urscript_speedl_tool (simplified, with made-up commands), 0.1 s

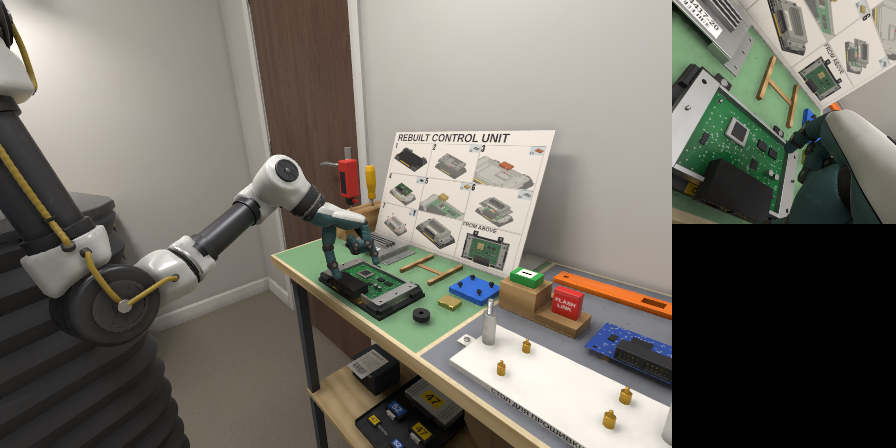R 12 286 582, 19 94 -27, 90 -6 44, 47, tips 15 6 125, 15 92 126, 6 43 74, -10 40 66, -22 39 59. Base. Camera 356, -3 32 95, 100 9 0

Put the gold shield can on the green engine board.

speedl(in_tool([-0.043, 0.061, 0.022, 0.01, 0.29, 0.71]), a=5)
rq_move(170)
set_thumb([0.008, 0.048, -0.001])
set_index([0.007, -0.036, -0.001])
set_middle([0.000, 0.000, 0.000])
set_ring([0.000, 0.000, 0.000])
set_little([0.000, 0.000, 0.000])
set_base([0.000, 0.000, 0.00])
